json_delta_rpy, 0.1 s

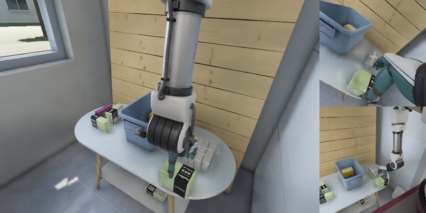R 742 -284 498, 0 0 -100, 100 -2 0, 81, tips 15 0 124, 21 96 126, 4 96 125, -12 96 122. Camera 403 -403 901, 75 43 -49, 51 -86 3

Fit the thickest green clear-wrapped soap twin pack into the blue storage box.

{"arm": {"position": {"x": 0.7, "y": -0.1, "z": -6.6}, "grip": 0.77, "thumb": {"thumb_x": 0.0, "thumb_y": 4.9, "thumb_z": 0.1}, "index": {"index_x": 0.0, "index_y": 1.6, "index_z": 0.0}, "middle": {"middle_x": 0.0, "middle_y": 1.8, "middle_z": 0.0}}}
